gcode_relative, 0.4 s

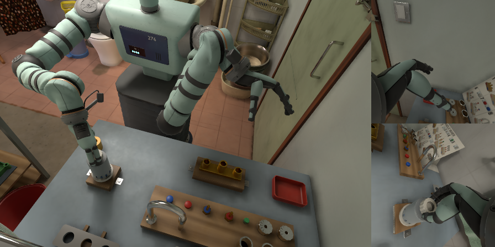R 540 33 144, 0 -1 -100, 69 72 0, 32, tips 13 17 104, 18 62 105, 3 61 105. L 392 458 354, 65 47 -60, 56 -83 -5, 81, tips 13 10 103, 18 -89 104, 3 -89 105. Base. Camera 788 353 689, -65 -15 -75, -32 94 9

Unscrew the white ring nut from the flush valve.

T1 G91 G1 X-0.2 Y0.0 Z0.3 A-0.3 B0.0 C46.4 S17.1
